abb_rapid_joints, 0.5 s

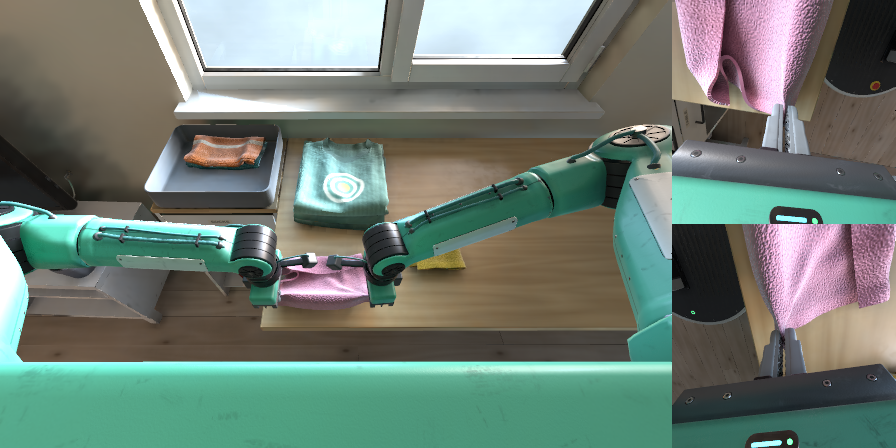R joints 82 29 -117 124 65 -69 7, 378 -87 823, 0 0 -100, 100 8 0, 4. L joints 64 42 -99 127 58 -81 -1, 376 140 822, 1 0 -100, -100 0 -1, 4. Torso joints 675. Base. Head 0 54. Camera 128 0 1456, 58 0 -81, 0 -100 0
T_ROB_R: MoveAbsJ [81.5,28.6,-117.3,123.5,64.6,-69.1,7.1], vmax, fine, tool0;
T_ROB_R: g_MoveTo 4.3;
T_ROB_L: MoveAbsJ [64.2,42.2,-99.2,127.2,57.6,-81.4,-0.8], vmax, fine, tool0;
T_ROB_L: g_MoveTo 4.2;
Set_torso [675.2];
Set_base [0.0,0.0,0.0];
Set_head [0.0,54.3];

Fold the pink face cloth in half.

T_ROB_R: MoveAbsJ [89.2,32.1,-112.7,123.3,75.9,-71.4,1.0], vmax, fine, tool0;
T_ROB_R: g_MoveTo 0.0;
T_ROB_L: MoveAbsJ [71.3,41.0,-93.4,125.6,68.7,-85.7,-4.2], vmax, fine, tool0;
T_ROB_L: g_MoveTo 0.0;
Set_base [0.0,-0.1,0.0];
